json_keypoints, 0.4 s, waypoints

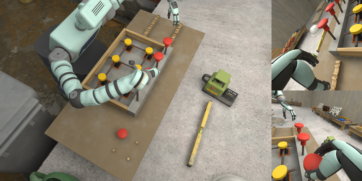R 638 -76 386, -41 38 -83, 70 71 -2, 44, tips 12 11 105, 18 67 105, 3 68 105. L 587 347 363, 0 0 -100, -82 57 0, 54, tips 13 -6 104, 17 -73 105, 4 -73 105. Base. Camera 843 -592 1217, -22 41 -88, 88 48 0
{"right": {"points": [688.2, -121.6, 485.1, 616.1, -99.2, 386.5, 660.9, -53.5, 384.9], "thumb": [12.3, 11.1, 104.5], "index": [18.0, 67.4, 105.1], "middle": [2.9, 67.9, 105.2]}, "left": {"points": [587.5, 346.8, 482.5, 556.7, 367.6, 362.6, 617.7, 325.4, 362.5], "thumb": [13.1, -6.0, 104.5], "index": [17.4, -72.5, 105.0], "middle": [3.6, -72.9, 105.3]}, "base": [0.0, 0.0, 0.000]}

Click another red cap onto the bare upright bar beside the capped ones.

{"right": {"points": [687.1, -122.1, 486.8, 620.1, -94.8, 387.7, 655.9, -58.3, 386.7], "thumb": [12.8, 10.6, 104.5], "index": [18.0, 67.6, 105.2], "middle": [2.9, 68.0, 105.3]}, "left": {"points": [587.4, 346.2, 482.8, 556.6, 367.1, 362.8, 617.7, 324.8, 362.8], "thumb": [13.2, -6.1, 104.5], "index": [17.3, -72.2, 105.0], "middle": [3.6, -73.1, 105.3]}, "base": [-0.2, -0.3, -0.001]}
